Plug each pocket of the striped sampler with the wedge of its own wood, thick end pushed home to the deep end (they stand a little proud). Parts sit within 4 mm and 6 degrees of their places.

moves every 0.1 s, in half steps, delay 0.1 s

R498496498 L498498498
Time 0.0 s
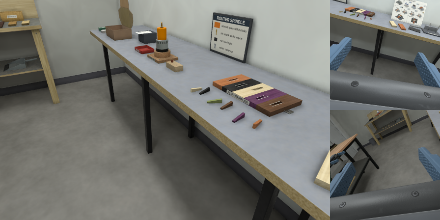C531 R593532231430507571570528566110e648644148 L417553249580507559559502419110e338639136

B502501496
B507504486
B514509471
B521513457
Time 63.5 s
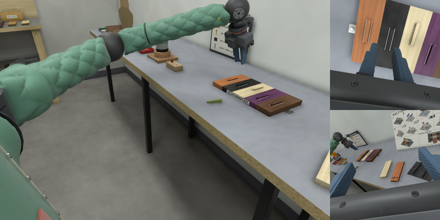C531 R602532253538507592588529462110e546643170 L578574477527595518549502413026e441555471

hold
hold
hold
hold
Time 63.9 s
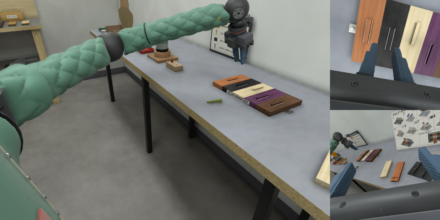C531 R601531253538507592588529462110e546643170 L578574477527595517549502413026e441555471

hold
hold
hold
hold
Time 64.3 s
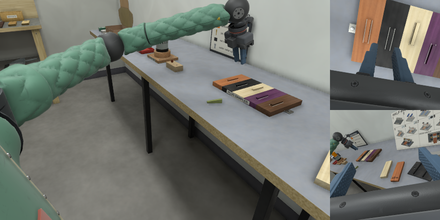C531 R601531253538507592588529462110e546643170 L578574477527595517549502413026e441555471

done
